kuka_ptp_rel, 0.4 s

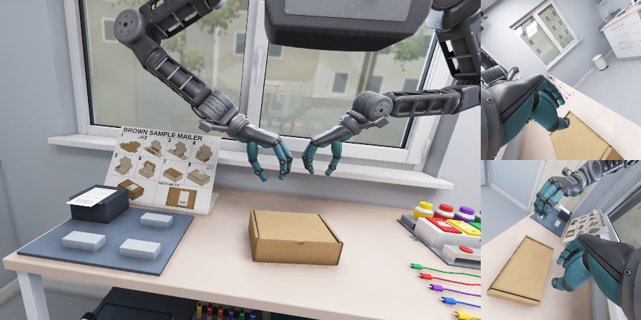R joints 22 51 -115 136 -11 -46 23, 14 -45 1053, 0 0 -100, 3 100 0, 31, tips 15 24 124, 21 70 125, 4 70 125, -12 70 121. L joints 17 67 -125 128 104 8 -121, -106 101 1061, -5 -37 -93, 28 89 -37, 30, tips 15 -24 124, 21 -69 125, 4 -69 125, -12 -70 121. Torso joints 669. Base. Camera -611 145 1230, 96 7 -27, 10 -99 9

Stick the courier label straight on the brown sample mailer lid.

R: GRIP(31.3)
L: PTP_REL {A1 -5.47, A2 0.37, A3 2.37, A4 -2.83, A5 -21.64, A6 -11.15, A7 3.64}
L: GRIP(30.0)
